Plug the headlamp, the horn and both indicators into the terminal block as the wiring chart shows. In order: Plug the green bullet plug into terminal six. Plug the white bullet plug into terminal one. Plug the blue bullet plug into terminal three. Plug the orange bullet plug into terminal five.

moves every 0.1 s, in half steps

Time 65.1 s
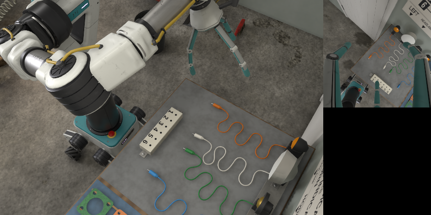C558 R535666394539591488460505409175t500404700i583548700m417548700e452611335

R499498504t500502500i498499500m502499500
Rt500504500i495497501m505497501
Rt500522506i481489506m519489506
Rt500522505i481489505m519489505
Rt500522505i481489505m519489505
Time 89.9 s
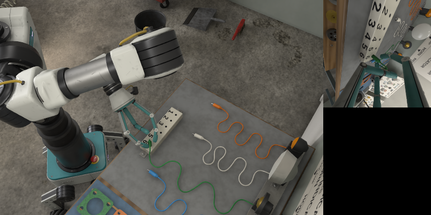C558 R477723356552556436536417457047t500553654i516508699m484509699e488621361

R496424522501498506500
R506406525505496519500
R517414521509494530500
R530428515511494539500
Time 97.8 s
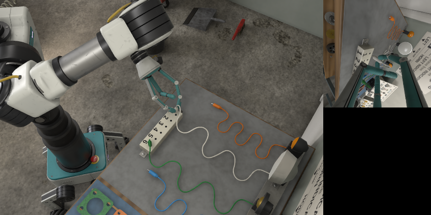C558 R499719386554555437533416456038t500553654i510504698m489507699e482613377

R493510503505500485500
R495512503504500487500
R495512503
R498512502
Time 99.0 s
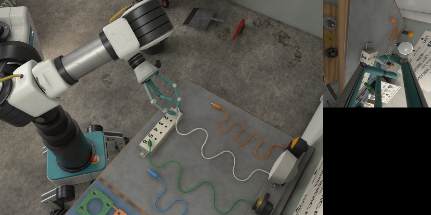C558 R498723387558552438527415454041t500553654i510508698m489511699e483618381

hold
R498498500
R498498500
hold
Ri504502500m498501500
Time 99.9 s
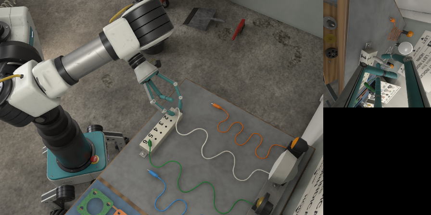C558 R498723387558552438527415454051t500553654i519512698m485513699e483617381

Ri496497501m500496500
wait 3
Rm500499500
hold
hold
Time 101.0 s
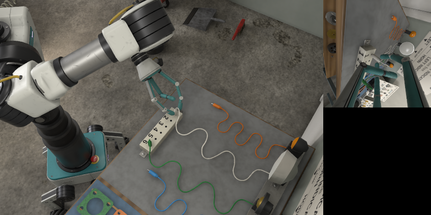C558 R499720386553556436534417456046t500553654i515509699m484509699e483615377

R500492500
hold
hold
hold
Ri483490493m517490493
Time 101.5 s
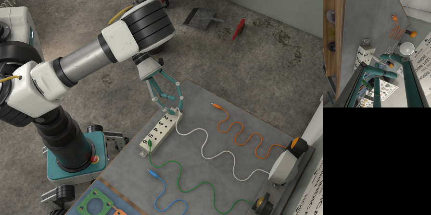C558 R499720386552556436535417456046t500553654i515509699m485509699e483614376

hold
Ri483490493m517490493
Ri483491492m518492492
Rm518494492
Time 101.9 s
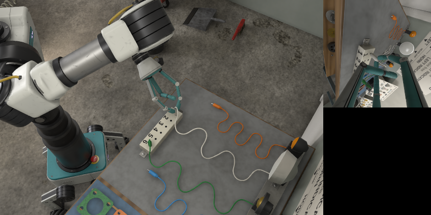C558 R499720386552556436535417456035t500553654i509503696m491502696e483614376

Ri483493492
hold
Ri482494493
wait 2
R498506502
R498512502
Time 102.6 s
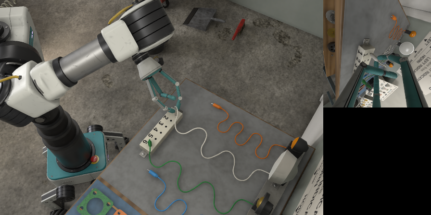C558 R499720386552556435535417456035t500553654i508503696m491502695e483614376

R498516502
R499518504
R499520504
R497520504
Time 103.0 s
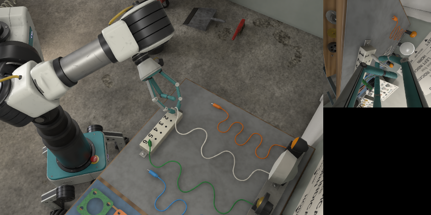C558 R499721386552555435534417456038t500553654i508507696m490507696e483615377

R498520502
R498520502
hold
hold
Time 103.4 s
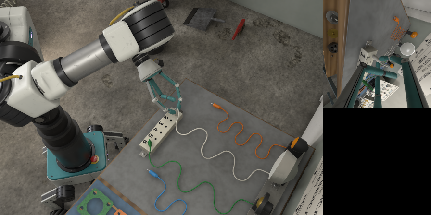C558 R499723386552555435534417456040t500553654i509509697m491509696e483617377

hold
hold
Ri510505500m490505500
Ri509505499m491505499
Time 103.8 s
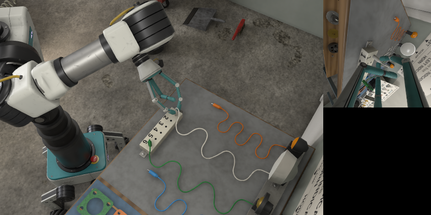C558 R499724386552556435535417456044t500553654i512511696m488511696e484617378

Ri508504498m491503498
Ri505502500m495502500
Ri500498503m500498503
Ri497495503m504495503
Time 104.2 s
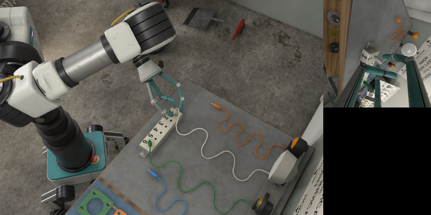C558 R499724386552556436535417456053t500553654i518513697m481513697e484618378

Ri497495503m504495503
hold
hold
Rm500500501
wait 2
Ri494496500m506497500
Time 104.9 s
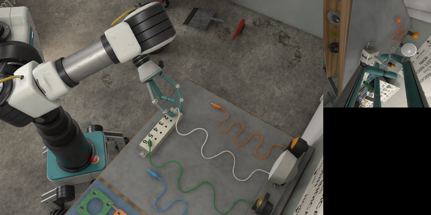C558 R499724386552556436535417456047t500553654i516509699m485509699e484618378

hold
Ri495497500m505497500
Ri496498500m503498500
Ri495498499m505497499
Ri493497499m506496499
Ri491497498m508496498
Ri490496497m509495497
Ri489496496m510495496
Ri488496495m511495495
hold
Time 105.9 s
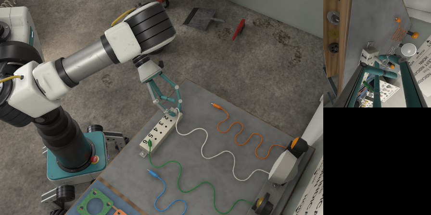C558 R499724386552556436535417456038t500553654i510505700m490505700e484618378

hold
R498492500
R500486498
R500486498
hold
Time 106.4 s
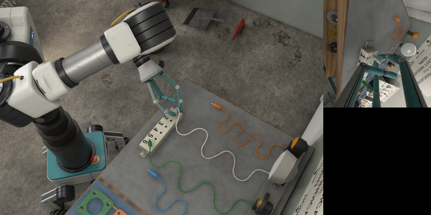C558 R499723386552556436535417456037t500553654i510502699m490502699e484617377

hold
hold
Ri507504500m493504500
Ri509506499m491506499
hold
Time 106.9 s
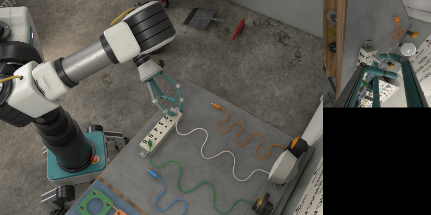C558 R499723386552556436535417456046t500553654i516505698m483505698e484616376

Ri505504500m495504500
Ri499502501m501502501
Ri497501501m503501501
Rm504501501
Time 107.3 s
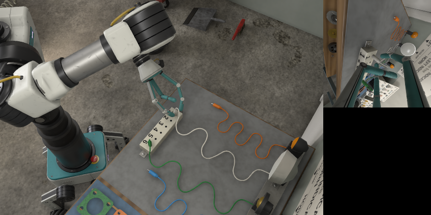C558 R499723386552556436535417456048t500553654i517508699m483508699e484616376

Ri498500500
hold
hold
R487458502500500502500
R480420500503498509500
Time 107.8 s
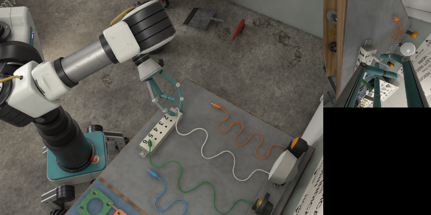C558 R499720386552556436536417456046t500553654i516508699m485509699e483615376

R474396487508498526500
R473398467513496541500
R478412443519496552500
R480428427523496555500
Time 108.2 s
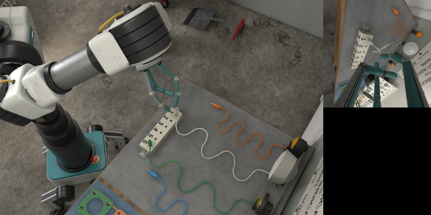C558 R494705380539571442554431451046t500553654i516508699m485509699e481603356

R483444414525498555500
R484458406525500551500e462506288
R487472400528500548500e451526296
R488482396528502546500
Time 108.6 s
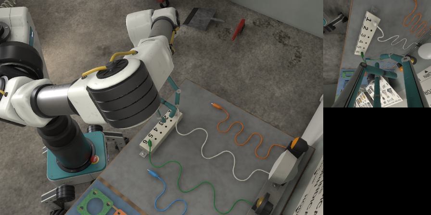C558 R491700365516587454570457443046t500553654i516508699m485509699e476601321

R488494394531502542500
R491504393535502541500
R491514391538502537500
R491524389542502536500e394602339
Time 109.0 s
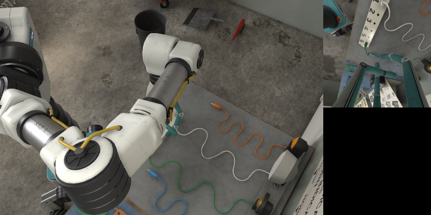C558 R488702349494596473576487437046t500553654i516508699m485509699e464613290

R493538391549500535500e387614356
R494550393555500536500e388630377
R495562404557498534500
R497572416558498530500
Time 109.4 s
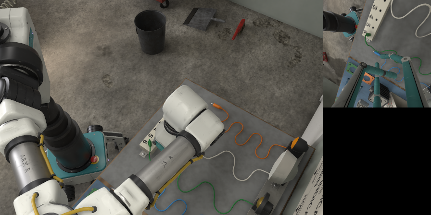C558 R486710334474597503576522438046t500553654i516508699m485509699e446633268

R499578439554496526500
R499576457545496520500
R498556475530496513500
hold
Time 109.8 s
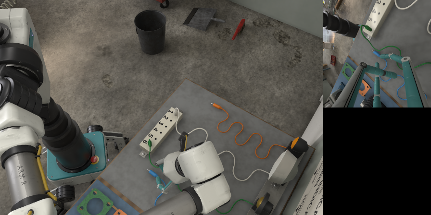C558 R486721328463589525573545448046t500553654i516508699m485509699e438643262

hold
hold
hold
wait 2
R486512512503502505500
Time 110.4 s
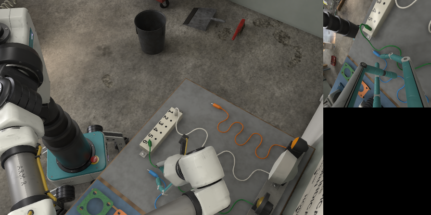C558 R485722328462589526573546449046t500553654i516508699m485509699e438644262

R472528519508502510500
R468544523512502514500e506522503
R470550519511502516500e508526503
R481544513508502512500
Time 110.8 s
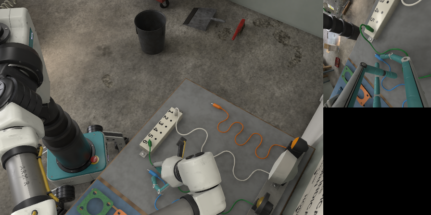C558 R481728331457585531569553451046t500553654i516508699m485509699e438646262

R488532508
R493518505
R495510503
R498506502
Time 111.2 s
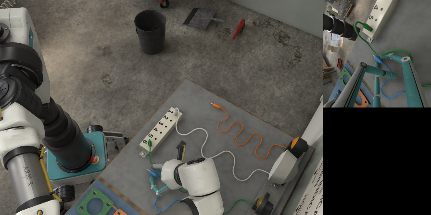C558 R480732332455583533567556451046t500553654i515508699m485508699e439648263

Ri500502501m500502501
Ri500503502m500504501
Ri500505503m500506502
Ri500507503m501508502
Ri501509503m502510502
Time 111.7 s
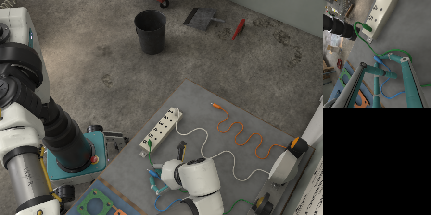C558 R480732332455583533567556451045t500553654i514507700m484507700e439648263

Ri481492493m520494493
Ri481492493
Ri484492493m515493494
Ri486500496m511500497
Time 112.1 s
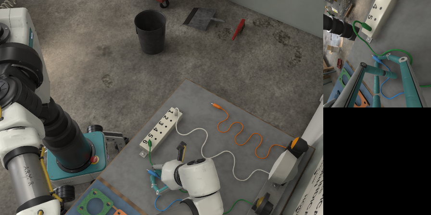C558 R480733332455583533567556451037t500553654i510503698m490504697e439648263

Ri487502497
Rm510502498
Rm510501498
hold
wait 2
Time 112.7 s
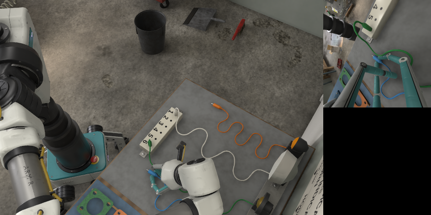C558 R480733332455583533567556451038t500553654i510504698m489505698e439648263

R497466504492500497500
R496432509483502491500
R496402522468504484500
R496392532457504478500
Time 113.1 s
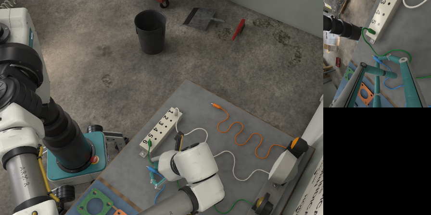C558 R480723333460588524569547445039t500553654i509506699m489507699e438646262

R500392547446504470500
R502396557441504465500
R504406572440502461500
R504418582440500459500e604400589
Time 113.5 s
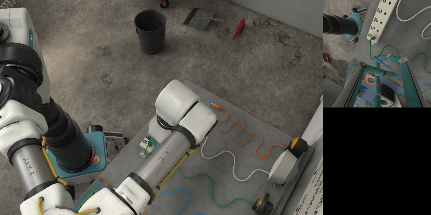C558 R482707340478597494574513434039t500553654i509505698m488508699e448637268

R506436590443500457500
R506452594447498454500
R506472594454498451500
R504488592458498450500
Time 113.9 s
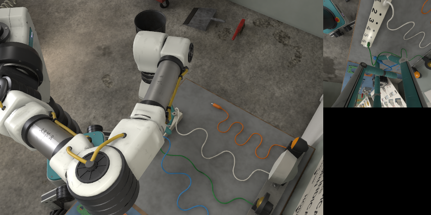C558 R485700353503594465573474437039t500553654i509505698m488508699e467620289

R505504588462498449500e584434669
R503518586467498447500e570436687
R502532580471498444500e554438700
R502542571474500443500
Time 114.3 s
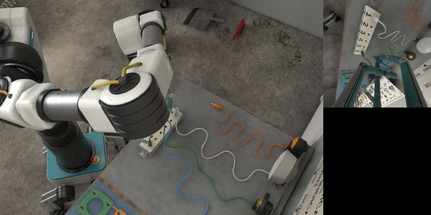C558 R488703366530580448561442446039t500553654i509505698m488508699e480609320

R499556561476502443500
R499568551478504443500e529522712
R499580540482504450500e515540702
R497582530487502457500e509554668
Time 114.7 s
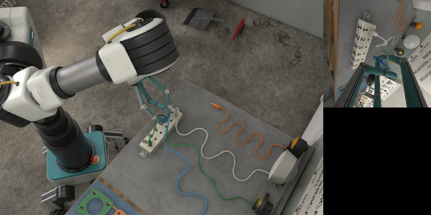C558 R489713373550560438538420453039t500553654i509505698m488508699e485610355

R497562518e504550606
R497534508498500486500
hold
hold
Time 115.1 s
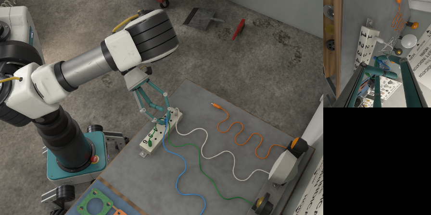C558 R490719374555554437531416455039t500553654i509505698m488508699e485616369

R498500500500500500500
hold
R498498502
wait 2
R497500504
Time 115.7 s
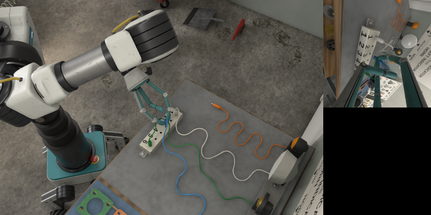C558 R490719374555555437531416455039t500553654i509505698m488508699e485616369

R497504504498500498500
R497508506499500496500
R497512506
R497512504498500498500
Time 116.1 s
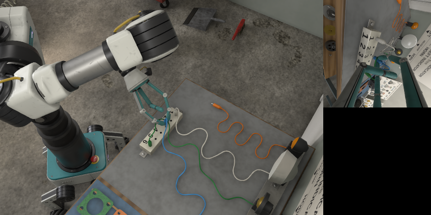C558 R490720375556553437529416455039t500553654i509505698m488508699e486618371

R497512504
R497512504
R497512504
R497512504
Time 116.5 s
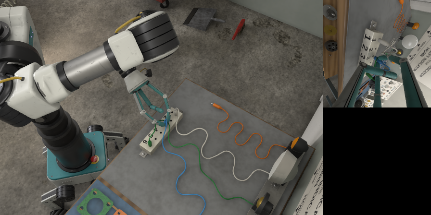C558 R489722375556553436529415456040t500553654i509507699m488509699e486620372

R497510504
R497510504
R498510502
R498510502
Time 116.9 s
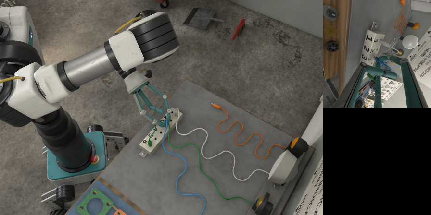C558 R489724375556552436529415456042t500553654i509509699m488512699e486621373

R498498502500500500500
hold
hold
R498498500
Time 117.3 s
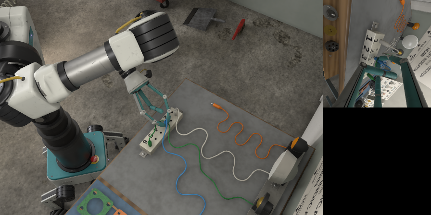C558 R489723375556552436529415456042t500553654i509508699m488511699e486621373

hold
hold
Ri495499498m504498499
Ri507504500m500501500
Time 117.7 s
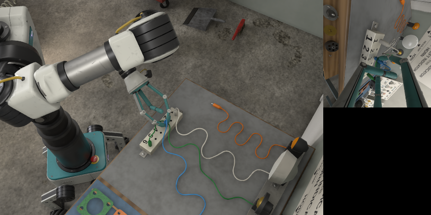C558 R489723375556552436529415456042t500553654i509508699m488511700e486621373

Ri510506500
Ri510506500m501499500
Ri503502500m501498499
Ri497498500m502497499
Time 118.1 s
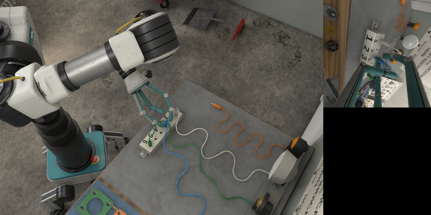C558 R489724375556553436529415456049t500553654i518514699m488511699e486621373

Ri494497500m502497499
hold
Rm502498500
Ri499499500m502499500
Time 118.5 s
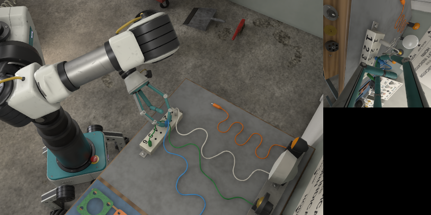C558 R489724375556553436529415456044t500553654i513511699m489509699e486621373

Rm501501500
Rm501502500
Rm500503500
Rm499503500
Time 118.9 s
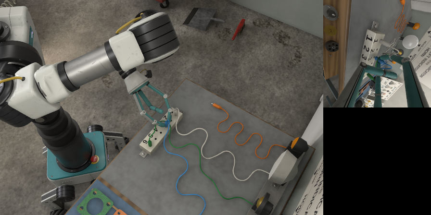C558 R489724375556553436529415456045t500553654i513511699m489511699e486621373

hold
Rm499501500
Rm500499500
R500488498499500506500m500498500
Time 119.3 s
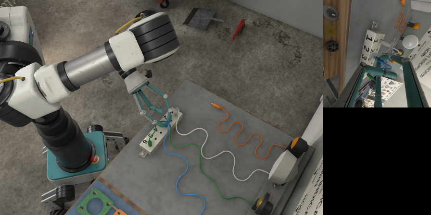C558 R489724375556553436529415456045t500553654i513510699m488512699e486621373

R505474495500500512500
R507470493500500514500
hold
hold
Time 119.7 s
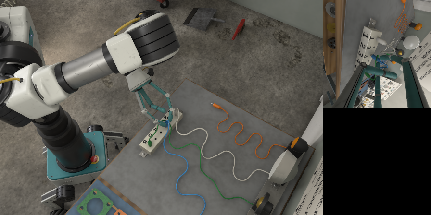C558 R490720374553556436535417456045t500553654i513510699m488511699e486617368

R500494502i501499500m499499500
Ri502499501m498498500
hold
Rm498499500
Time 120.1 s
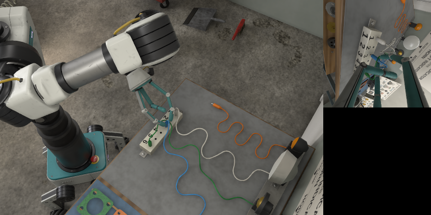C558 R490720374552556436535417456045t500553654i515510700m486509699e486616367

Ri499498500m500499500
Ri483489493m517489493
hold
Ri483490492m517490492
